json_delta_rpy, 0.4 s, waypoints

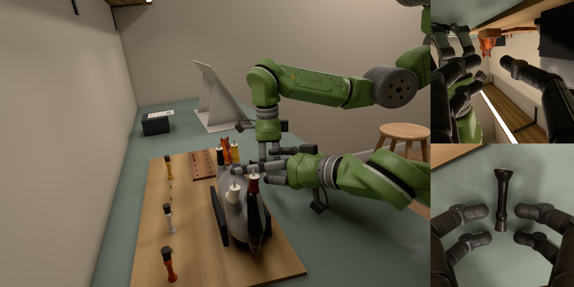R 417 -322 2, -2 1 -100, -47 -88 0, 26, tips 19 -21 131, 18 21 131, -18 21 131, -18 -21 131. L 492 -209 79, 35 -91 -22, 94 34 8, 21, tips 18 4 145, 18 -33 147, -18 -33 146, -18 106 125. Base. Camera 733 260 359, -24 -89 -38, -94 31 -12

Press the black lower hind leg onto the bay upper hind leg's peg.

{"right": {"position": {"x": 1.2, "y": 0.1, "z": 20.9}, "rotation": {"roll": 0.1, "pitch": 0.0, "yaw": -1.0}, "thumb": {"thumb_x": 0.0, "thumb_y": 0.1, "thumb_z": 0.0}, "index": {"index_x": 0.0, "index_y": 0.1, "index_z": -0.1}, "middle": {"middle_x": 0.0, "middle_y": 0.1, "middle_z": -0.1}, "ring": {"ring_x": 0.0, "ring_y": -0.1, "ring_z": -0.1}}, "left": {"position": {"x": -1.4, "y": 1.0, "z": -13.1}, "rotation": {"roll": -1.1, "pitch": 4.4, "yaw": 0.2}, "thumb": {"thumb_x": 0.0, "thumb_y": 0.5, "thumb_z": 0.2}, "index": {"index_x": 0.0, "index_y": -0.1, "index_z": -0.1}, "middle": {"middle_x": 0.0, "middle_y": -0.3, "middle_z": 0.2}, "ring": {"ring_x": 0.0, "ring_y": 0.3, "ring_z": -1.2}}, "base": {"forward": 0.1, "left": -0.1, "turn_left": 0.0}}
